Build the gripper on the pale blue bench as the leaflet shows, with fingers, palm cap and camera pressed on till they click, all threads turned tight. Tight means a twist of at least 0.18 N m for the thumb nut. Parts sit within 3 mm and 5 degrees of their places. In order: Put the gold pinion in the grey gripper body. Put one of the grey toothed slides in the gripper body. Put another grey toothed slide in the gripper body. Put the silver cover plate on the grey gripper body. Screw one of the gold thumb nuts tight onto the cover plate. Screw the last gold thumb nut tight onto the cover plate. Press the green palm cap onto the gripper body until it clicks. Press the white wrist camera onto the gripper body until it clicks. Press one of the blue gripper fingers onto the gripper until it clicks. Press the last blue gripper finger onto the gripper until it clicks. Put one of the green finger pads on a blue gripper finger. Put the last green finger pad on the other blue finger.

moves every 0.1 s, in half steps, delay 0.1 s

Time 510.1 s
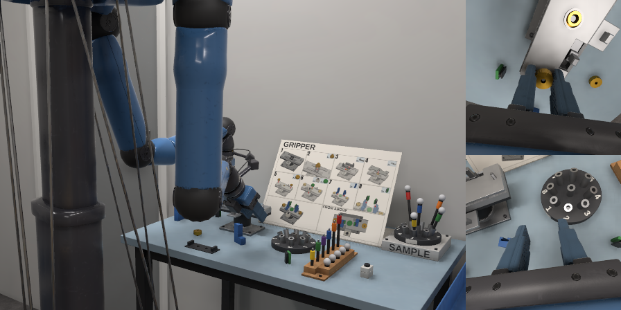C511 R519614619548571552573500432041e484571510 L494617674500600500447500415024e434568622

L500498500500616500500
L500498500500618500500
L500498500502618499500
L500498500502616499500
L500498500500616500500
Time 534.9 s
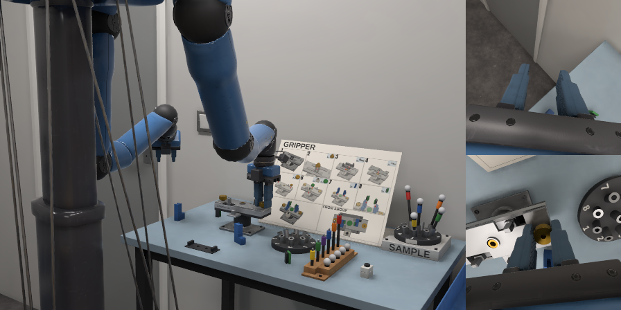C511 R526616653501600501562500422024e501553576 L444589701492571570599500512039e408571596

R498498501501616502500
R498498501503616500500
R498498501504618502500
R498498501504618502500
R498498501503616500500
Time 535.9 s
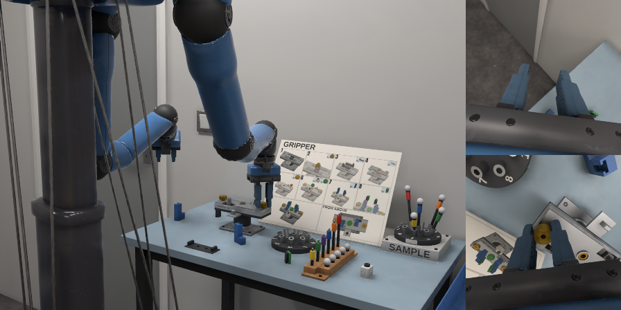C511 R525616653501600500400501500024e501553576 L444589701492571570599500512039e408571596

R500498503503618500500
R500498503503618500500
R500498503503616500500
R500498503503616500500
R500498503503616500500
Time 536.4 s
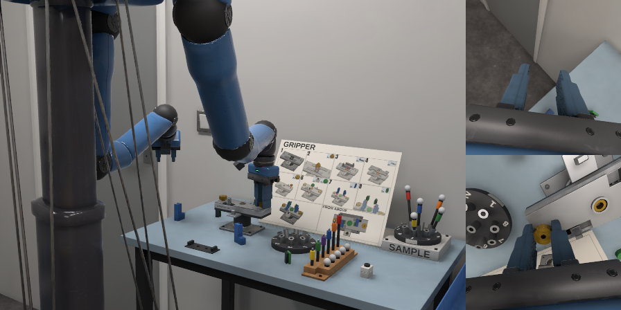C511 R525617653501600500456501590024e501553576 L444589701492571570599500512039e408571596

R500498503503616500500
R501498502503618500500
R501498502504618499500
R500498500504616499500
R500498500503616500500
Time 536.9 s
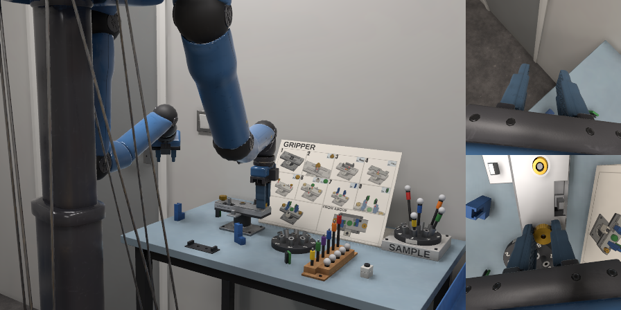C511 R525617653501600500562499578024e501553576 L444589702492571570599500512039e408571596

R500498500503616500500
R500498500503618500500
R500498500503610500510
R498498501502566499507
R498498501502522499500
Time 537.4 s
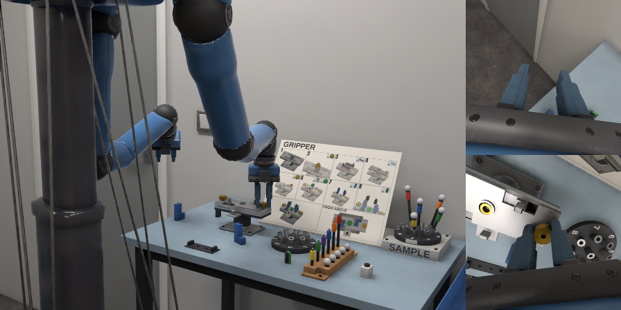C511 R525617653501600500600499494024e501553576 L444589701492571570599500512039e409571596

hold
R499500498
hold
hold
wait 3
R500500500500450500500
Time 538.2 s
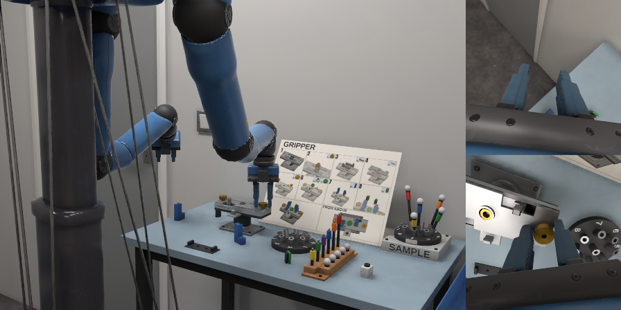C511 R525616653501600501600499493031e501553576 L444589701492571570599500512039e408571596

R500500500499400498500
R500500500499386498500
R500498500497384500500
R500498500497382500500
R500500500500384500500
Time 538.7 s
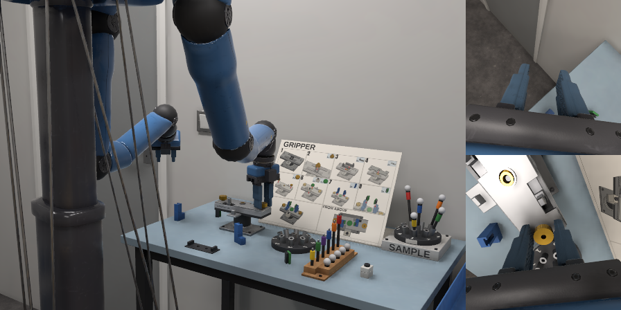C511 R525616653501600500565499576031e501553576 L444589701492571570599500512039e408571596

R499500498500384500500
R499500498499384498500
R500500500499384498500
R500500500497382500500
R500498500497382500500
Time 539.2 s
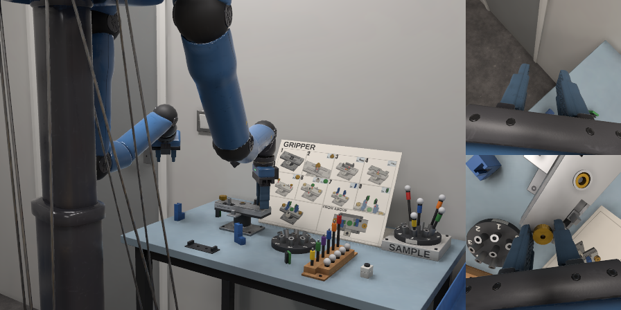C511 R525617653501600501460499592031e501553576 L444589701492571570599500512039e408571596

R500498500499384498500
R500500500499384498500
R500500500499384498500
R500498500499384498500
R500498500499382498500
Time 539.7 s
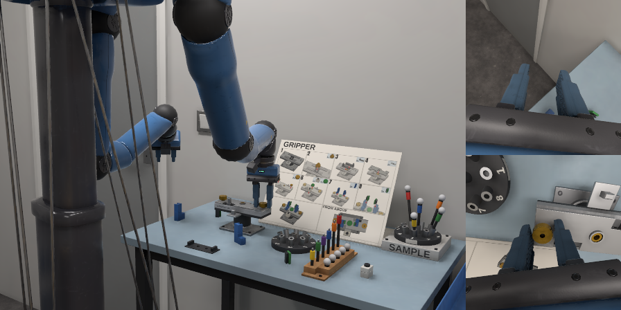C511 R525616653501600501400501504031e501553576 L444589701492571570599500512039e408571596

R500500500497384500500
R499500498497384500500
R500500500499384498500
R500500500499384498500
R500498500499382498500
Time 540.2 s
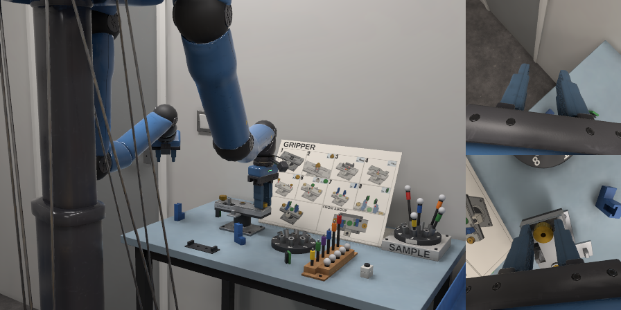C511 R525617653501600501453501412031e501553576 L444589701492571570599500512039e408571596

R500498500500382500500
R500500497497384500500
R500500497499384498500
R500500500499384498500
R500500500499392498482
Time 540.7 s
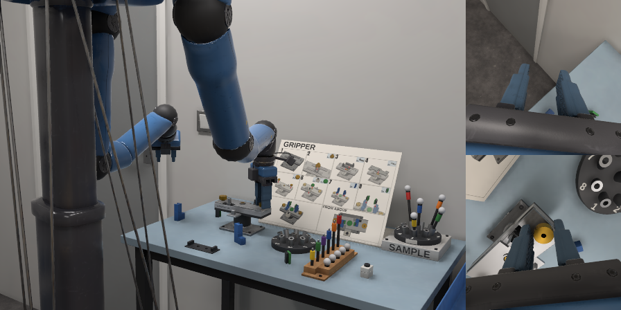C511 R525616653501600501559500419031e501553576 L444589701492571570599500512039e408571596

R500498500500432500500
hold
R500500500
R498500501500500500500
hold
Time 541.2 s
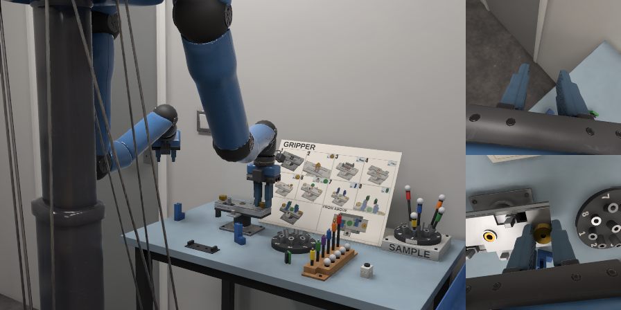C511 R525616653501600501586499450024e501553576 L444589701492571570599500512039e408571596

hold
hold
R498500501500550500500
R498500501501600502500
R498500501501616502500
R498500501501616502500
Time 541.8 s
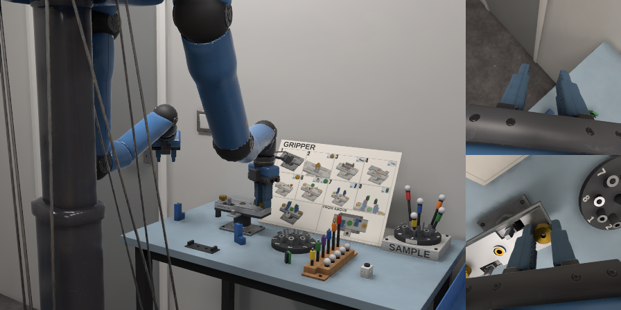C511 R525616653501600501544500410024e501553576 L444589701492571570599500512039e408571596

R498500501501618502500
R498500501503618500500
R498500501503618500500
R498500501504618502500
R498500501504618502500
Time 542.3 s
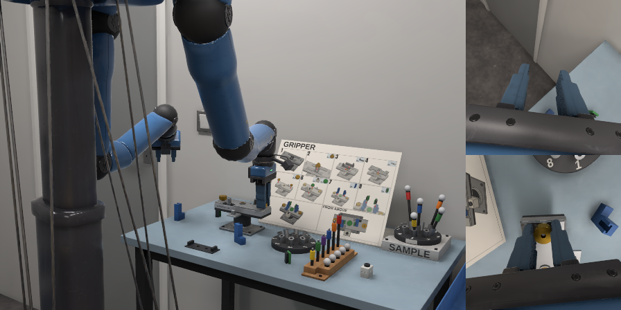C511 R525616653501600500438501422024e501553576 L444589701492571570599500512039e408571596

R498500501503618500500
R498500501503616500500
R498500501503616500500
R498500501503618500500
R498500501503616500500
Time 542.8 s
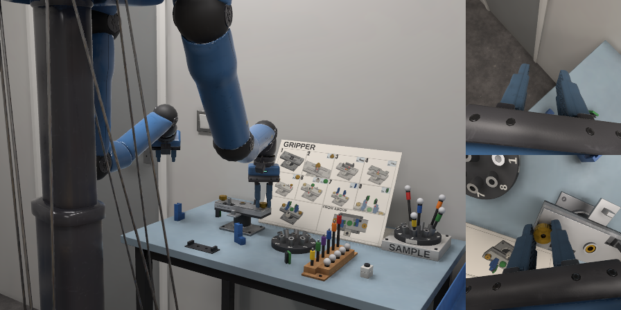C511 R525616653501600500403501522024e501553576 L444589701492571570599500512039e408571596

R498500501503616500500
R498500501503616500500
R498500501501618502500
R498500501501618502500
R498500501503616500500
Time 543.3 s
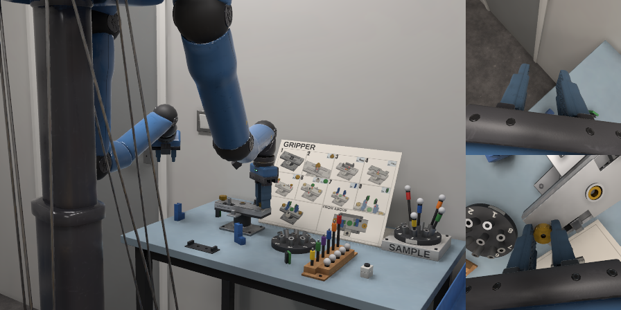C511 R525617653502600500478500597024e501553576 L444589701492571570599500512039e408571596

R498500501503616500500
R498500501504616502500
R498500501504616502500
R498500501503618500500
R500500500503618500500
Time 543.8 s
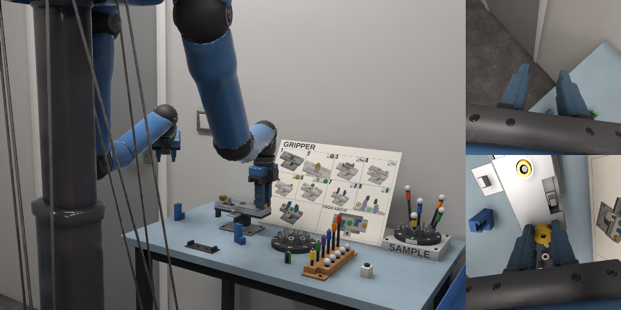C511 R525617653501600500578499563024e501553577 L444589701492571570599500512039e408571596

R498500501503616500500
R498500501503608500510
R498500501502568499507
R498500501502524499500
hold
